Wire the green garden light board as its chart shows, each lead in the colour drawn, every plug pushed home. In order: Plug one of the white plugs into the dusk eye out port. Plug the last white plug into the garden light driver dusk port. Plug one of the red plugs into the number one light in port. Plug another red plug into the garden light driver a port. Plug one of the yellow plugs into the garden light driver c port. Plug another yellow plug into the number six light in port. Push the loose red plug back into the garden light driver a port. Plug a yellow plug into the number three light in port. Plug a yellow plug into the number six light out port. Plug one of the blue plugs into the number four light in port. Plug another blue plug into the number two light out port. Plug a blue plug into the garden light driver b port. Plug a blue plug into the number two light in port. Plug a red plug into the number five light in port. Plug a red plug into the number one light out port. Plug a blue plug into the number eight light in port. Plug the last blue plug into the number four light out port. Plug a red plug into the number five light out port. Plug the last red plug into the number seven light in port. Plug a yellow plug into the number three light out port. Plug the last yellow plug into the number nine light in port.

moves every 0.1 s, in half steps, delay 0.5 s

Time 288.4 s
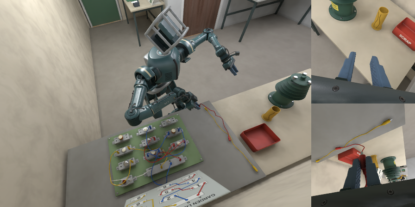C553 R555700383566575498504500600012e457662350 L646700459562566457443500418030e604667561

B485493431
B486494436
B487495442
B489495449
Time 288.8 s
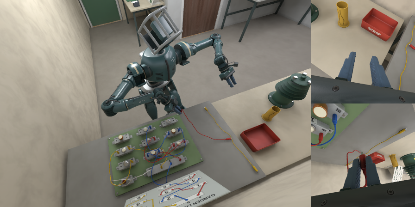C553 R528700376564575484525500597012e420662367 L632700431551566445427500432030e614667536

B491496457
B492496465
B494497474
B496498483
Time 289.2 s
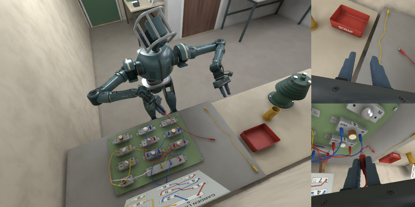C553 R497700376558575470546500589012e392662389 L611700405537566435413500451030e617667514

B498499491
hold
hold
hold
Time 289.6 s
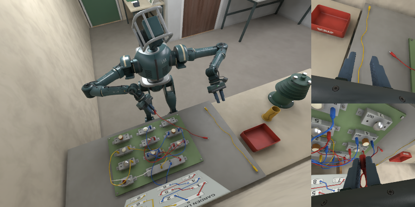C553 R481700378554575463556500583012e378662405 L598700393529566431408500461030e617667500

hold
hold
L485516479501490502497
L469532453504480502500
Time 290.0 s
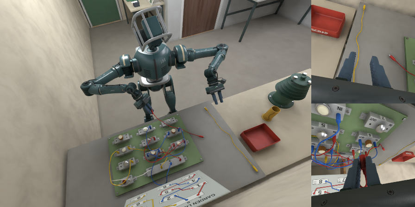C553 R478700379553576462558500581012e374662410 L595700391528566430407500463030e616667496

L455546434505470504500
L454550430505460504500
L451552429504452502500
L450552430503448501500
L451552432502446499500
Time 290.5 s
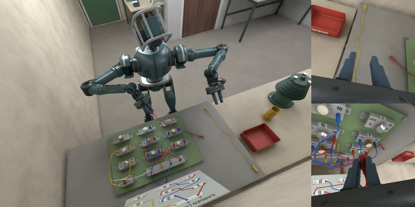C553 R478700379553575462558500581012e374662409 L595701390529566431408500461027e617668493

L450552430499446498500
L448552431498448497500
L449556433497452495500
L454560441496460493500
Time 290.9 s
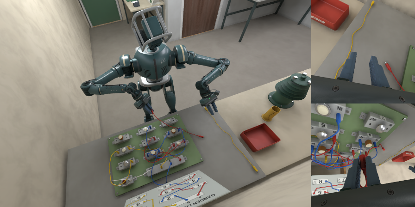C553 R478700379553576462558500581012e374662409 L586710378542569441419499442027e612680462

L463566452497470495500
L477568470496482498500
L492564486
L501542497
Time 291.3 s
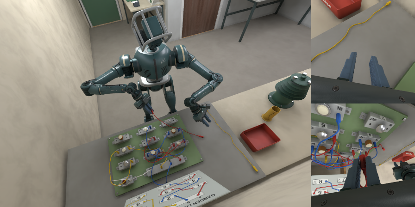C553 R478700379553576462558500581012e374662409 L574722362563569465451501413027e593689434

hold
hold
hold
L497514502
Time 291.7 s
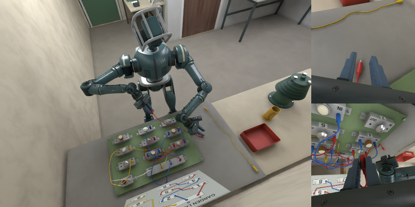C553 R478700379553576462558500581012e374662409 L566736352573566480473500404027e574696422

L494526506500502500500
L496532505
L499530503
L500524500e498502501
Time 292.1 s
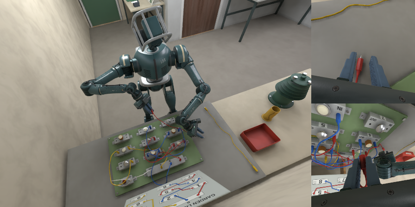C553 R478700379553576462558500581012e374662409 L566741352573566480473500404027e573698423

L500518500
hold
L500504500
hold
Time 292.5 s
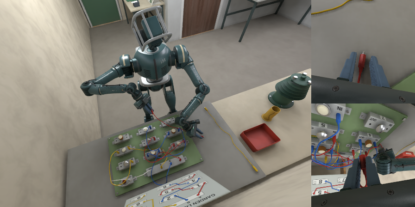C553 R478700379553576462558500581012e374662409 L566745353573566479472500404027e572700423

hold
Le502492496
L500506500e505474490
Le505460485
L498506501501500502500e505454485
L498508501e502452485
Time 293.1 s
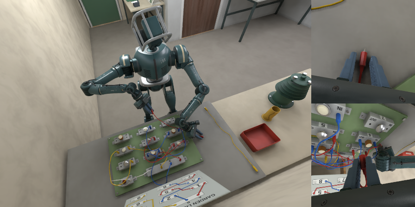C553 R478700379553575462558500581012e374662409 L566748353573565479472500404028e571700423

Le497456483
L499508503e495456484
Le493454485
L499510503504500502500e490456487
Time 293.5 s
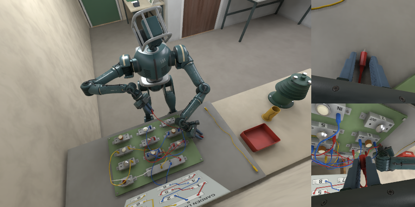C553 R478700379553575462558500581012e374662409 L566748352573565479472500404028e572695421

Le489472490
hold
L499510503501500502500
hold
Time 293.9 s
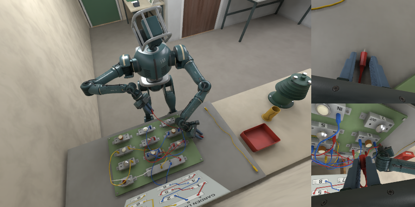C553 R478700379553575462558500581012e374662409 L566748352573565479472499404027e572686418

hold
L499510503501500502473
hold
hold
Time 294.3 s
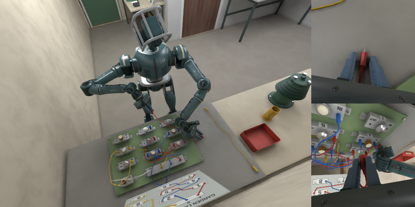C553 R478700379553575462558500581012e374662409 L566748352573565479472500404027e570679416

hold
hold
hold
L500488500
L500448500
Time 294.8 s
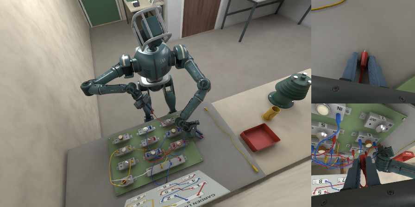C553 R478700379553575462558500581012e374662409 L566748353573565479473500404017e570679416

R491500482500502500500 L502404499493498504500
R478500453500504500500 L499380498480490513500
R463500422500508500500e494504509 L498376497469484522500e544434522
R455500401500514500500e491502508 L498378497462478526500e542438526
R450506392500516500500 L493382500456474532500
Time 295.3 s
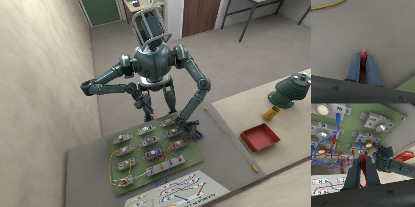C553 R478700379553576462558500581012e374662409 L565747353573565479472500404012e570679416

R447514387500518500500 L486386504454472536500
R451532394500520500500 L472394512454470540500
R460562412498520501500 L454414528456468543500
R472588440497516499500 L435438543457466545500
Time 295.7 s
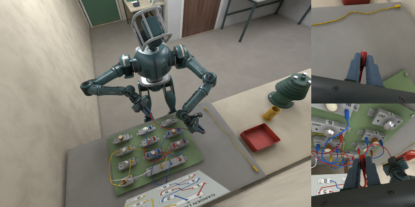C553 R474700370552576460561500580012e373663411 L565725352568569474478486403012e578667419

R486600469497514499500e507532493 L422462553459466549500e511496510
R495598491500510500500e505532497 L414484558462464549500
R501586502500506500500e509530495 L411496562464464553500e503506501
R501562502e505522497 L410506563468464555500e499502498
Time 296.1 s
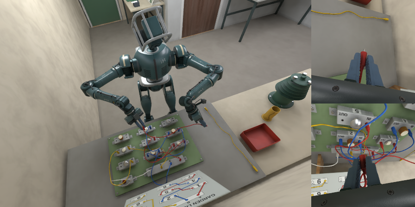C553 R465702350548576456569499573012e373665410 L563703353558573465501456410012e586658425

R501530502 L408510564472464557500
L410520560475466558500
L414542558477466559500
L428570547481468556500
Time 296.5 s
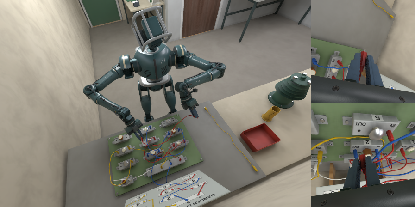C553 R459722339542576450577500564012e375672409 L547691363541578452544437435012e589657428

L449596531484468554500
L470610516489472551500
L485612507491476546500
L495602503493482535500
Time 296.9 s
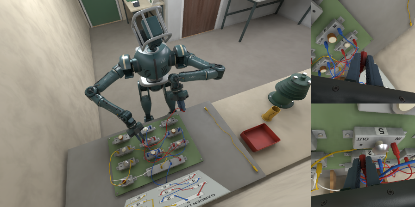C553 R460730339542575449577500563012e375675408 L530692375525579444576448461012e588660426

L497588502496490521500
L498564501
L500530500
L500506500
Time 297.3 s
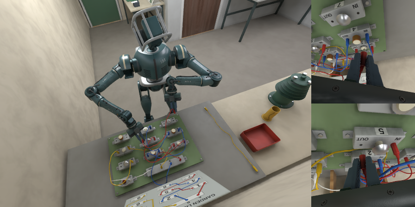C553 R460730339541575449577500563012e375675408 L517711383507577437598483489012e588677426

L500500500500500500500
hold
hold
R502514499 L503514501501500502500
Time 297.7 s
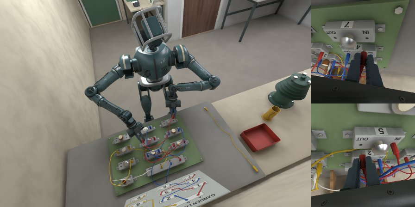C553 R460730339541576449577500563012e375675408 L516730384499575434600499498012e591691432

R502524499 L503526501
R502524499 L503526501
R500516500 L500514500498500501500
R499514503503500501500 L498512501501500502500
R499512503 L499512503
hold
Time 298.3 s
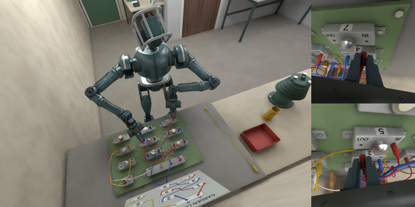C553 R460731339541576449577500563012e376675408 L516731384499575434600500498012e591692433

hold
hold
R499512503504500502500 L500512500504500500500
R499520503505500504500 L499518503506500499500
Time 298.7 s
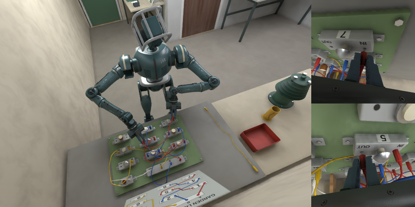C553 R460735339541576449577500563012e376677408 L516735384498576434600501499012e591694434

R498526504505500504500 L499522503506500499500
R498528504505500504500 L500526504507500500500
R498528504 L500526504
hold
R498518504507500503500
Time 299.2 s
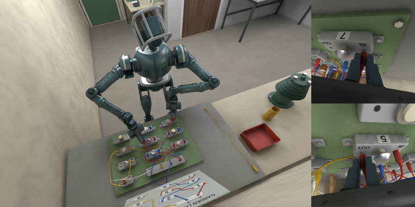C553 R460735339541576450577500563012e376677408 L516736384498576435600501499012e591694435

hold
hold
R498508501503500501500 L499506503503502501500
R500500500499500498500 L500498500500502500500
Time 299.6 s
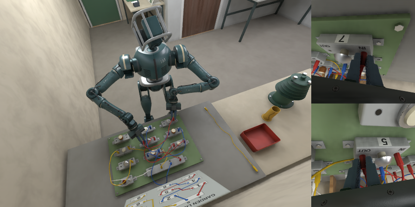C553 R460737339541576450577501563012e377678408 L516738384499576435600501499012e591695435

R500498500 L500496500499500498500
hold
L500496500498500501500
hold
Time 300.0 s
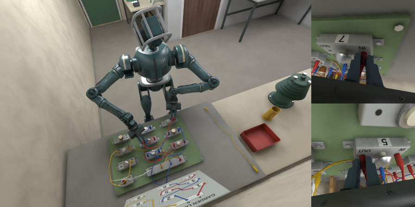C553 R460737339541577450577500563012e377678407 L516738384499576435600501499012e591695435

hold
R500496500499500498510 L500496500499500498510
R500496500499500498509 L500496500499500498509
hold
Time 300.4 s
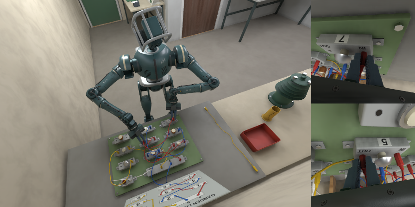C553 R460737339541576450577500563012e377678408 L516738384499576435600500499012e591695435

hold
L500502500
R500502500
hold
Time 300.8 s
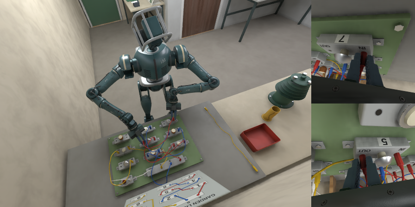C553 R460737339541576450577500563018e376678408 L516738384498576435600501498012e591695435

hold
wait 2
R496490505 L500492507
R493480511 L501482513e505486497
R490472514 L501472516
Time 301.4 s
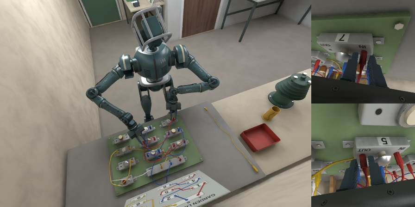C553 R460737339542576450577500563021e376678408 L516737384499575434600500498021e591695435

R487466513 L502466518
R490438514 L500438519
R488410515504502500510e481458514 L502408518500504496509
R493396519524510493500 L498394515498520478500
R500400526546516483500 L502398508497536462500
R520416540560520479500 L527426495499544449500
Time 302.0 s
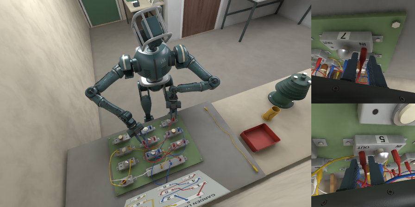C553 R459733341542576450577500563021e374676410 L516734386499575434600500498021e592693434

R538434550566524481500 L558456483499548444500e542432530
R553458556569526486500 L579482480500550443500
R560478559570528492500 L583490482500552443500
R562494558571528496500e555488459 L580494486501552441500
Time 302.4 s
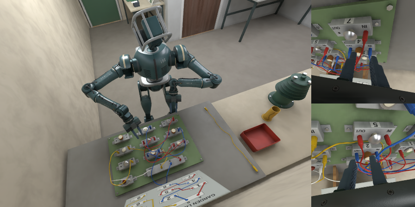C553 R456717344542578453579494561031e371669412 L516717390499575434600495493030e592685431

R561500557571528501500 L578494489503552440500
R561504557571528505500 L577496492505552440500
R562506558570528511500 L576496493505550440500
R563506557569526516500 L572494495505550440500
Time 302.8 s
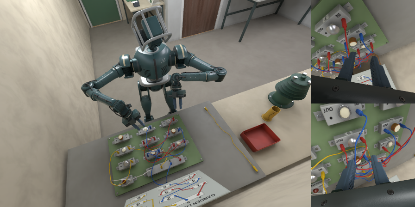C553 R461703352547586478584464540031e376664407 L524706388504574433586463465030e598671435

R565504559566524520500e573504469 L571494496507550439500
R566504558563522522500e575504473 L572496495509550438500e522492559
R566502558557520524500 L575496492510550440500e517490558
R564502554547514523500 L574492487510550440500
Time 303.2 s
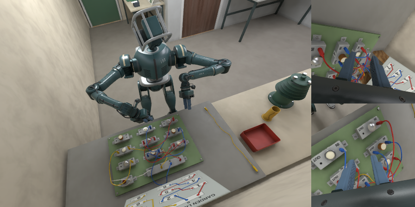C553 R476702366548586518588452494031e388662399 L543704385510572432539434436030e608666450

R554506546536510520500 L576496486512550439500
R533502527519506512500 L579494484513548438500
R512502509507502503500 L584494484514546439500
L586494483515544444500
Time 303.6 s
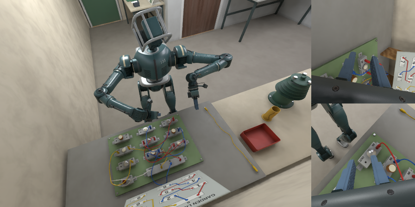C553 R487703377543577546589472463031e403664393 L556704384515571431491431428030e613664462

R500500500 L588494483512540448500
L582494485510534456500
L572494486510526466500
L543496490506514480500
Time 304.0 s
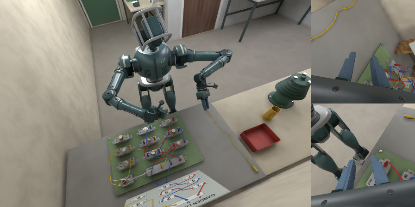C553 R500703387537566565587500450031e415666390 L575702381522568430435457438030e616664473

L517498497
L500500500499502498500
hold
hold
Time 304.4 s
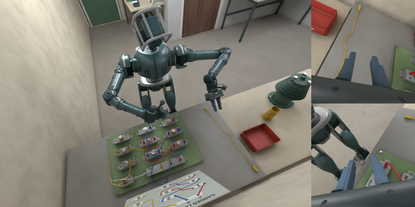C553 R501703387538566565587500450031e415666390 L593701378526566430410491458030e617665481

B500500501
B502500507
B505501517
B509502531
